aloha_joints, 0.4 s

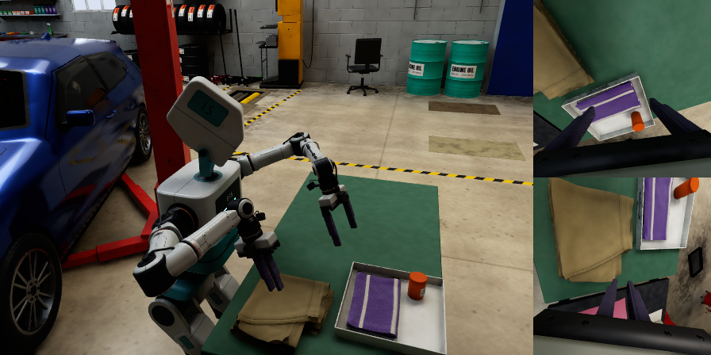R joints 115 65 -90 134 -91 94 -11, 405 -259 212, 42 -7 -91, 89 -16 42, 21. L joints 110 30 -96 95 90 -78 50, 555 95 206, 37 -10 -92, 26 97 0, 126. Torso joints 286. Base. Camera 724 -1172 1022, -31 85 -42, 94 33 -3
[1.921, 0.531, -1.671, 1.657, 1.575, -1.370, 0.878, 0.98, 2.008, 1.133, -1.568, 2.345, -1.589, 1.645, -0.196, 0.17, 0.286, 0.000, 0.000, 0.000]

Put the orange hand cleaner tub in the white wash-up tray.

[1.951, 0.514, -1.658, 1.662, 1.663, -1.442, 0.886, 0.98, 2.008, 1.133, -1.568, 2.345, -1.588, 1.645, -0.196, 0.17, 0.285, 0.000, 0.000, 0.000]
